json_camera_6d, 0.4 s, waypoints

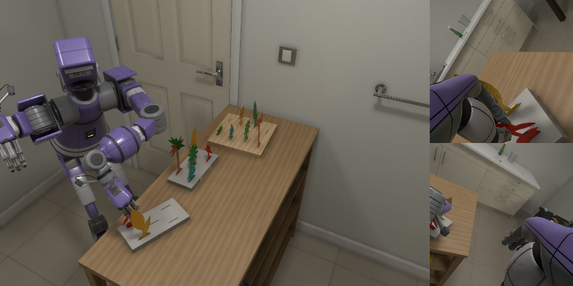R -611 37 1079, 0 79 61, 63 47 -62, 96, tips 15 -12 123, 21 106 124, 4 106 125, -13 107 122. L -303 247 1234, 25 67 70, -61 -45 65, 0, tips 15 -38 124, 21 -53 126, 4 -53 125, -13 -47 122. Base. Camera 1042, 0 -79 -61
{"right": {"position": [-0.611, 0.037, 1.079], "rotation": [0.776, -0.387, 0.498, 0.631, 0.471, -0.616], "gripper": 0.096, "thumb": [0.015, -0.012, 0.123], "index": [0.021, 0.106, 0.124], "middle": [0.004, 0.106, 0.125], "ring": [-0.013, 0.107, 0.122]}, "left": {"position": [-0.303, 0.247, 1.234], "rotation": [-0.750, 0.589, -0.299, -0.613, -0.453, 0.647], "gripper": 0.000, "thumb": [0.015, -0.038, 0.124], "index": [0.021, -0.053, 0.126], "middle": [0.004, -0.053, 0.125], "ring": [-0.013, -0.047, 0.122]}, "base": [0.000, 0.000, 0.000]}

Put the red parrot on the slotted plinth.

{"right": {"position": [-0.611, 0.037, 1.079], "rotation": [0.775, -0.387, 0.499, 0.631, 0.471, -0.616], "gripper": 0.096, "thumb": [0.015, -0.012, 0.123], "index": [0.021, 0.106, 0.124], "middle": [0.004, 0.106, 0.125], "ring": [-0.013, 0.107, 0.122]}, "left": {"position": [-0.302, 0.254, 1.240], "rotation": [-0.750, 0.589, -0.299, -0.614, -0.453, 0.647], "gripper": 0.000, "thumb": [0.015, -0.042, 0.124], "index": [0.021, -0.050, 0.126], "middle": [0.004, -0.053, 0.125], "ring": [-0.013, -0.047, 0.122]}, "base": [0.000, 0.000, 0.000]}
